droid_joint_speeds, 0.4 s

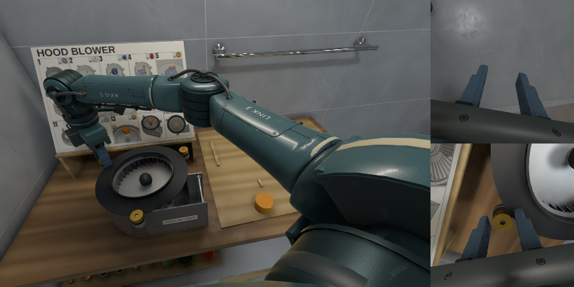R joints 89 7 -90 50 -90 89 -57, 595 -59 934, -1 1 -100, -99 -16 0, 35. L joints -11 29 -87 27 -66 17 -153, -144 375 396, -42 -10 -90, -75 59 29, 41. Torso joints 377. Base. Head -40 40. Camera 95 -54 1315, 59 -49 -64, -64 -77 0

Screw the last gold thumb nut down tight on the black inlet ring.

[0.00, -0.01, -0.01, 0.01, -0.01, 0.00, -2.03, 0.68, 0.00, 0.00, 0.00, 0.00, 0.00, 0.00, 0.00, 0.63, 0.000, 0.000, 0.000, 0.000, 0.00, 0.00]
